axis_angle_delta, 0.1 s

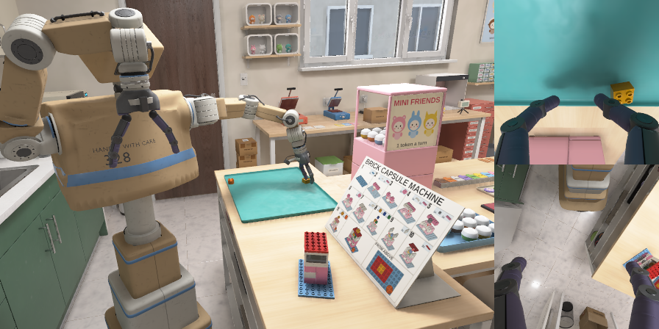R 342 -55 419, 0 0 -100, 0 100 0, 126, tips 0 -74 146, 0 74 147. L 85 775 55, 12 27 -96, -93 38 -1, 44, tips 0 31 146, 0 -30 147. Base. Camera 1053 -289 629, -76 56 -33, 60 80 -4

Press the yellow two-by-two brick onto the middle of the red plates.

right position: 0.0 0.0 0.0
left position: -4.0 3.3 0.0; rotation: 0.19 0.00 0.98 7.4; gripper: 4.5; thumb: 0.0 0.0 0.0; index: 0.0 -0.1 0.0
